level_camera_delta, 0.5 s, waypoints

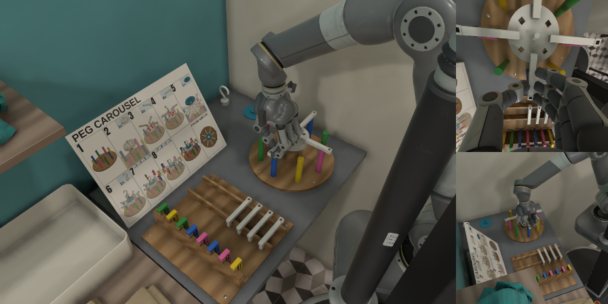R 108 719 734, 9 99 -6, 77 -10 -63, 6, tips 0 -16 175, 30 13 177, 0 13 178, -30 12 178. Base. Camera 847, -3 71 70, 100 4 0

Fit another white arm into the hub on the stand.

R500511500500500500494t500530484i500485493m500484493r500484493 B500500500
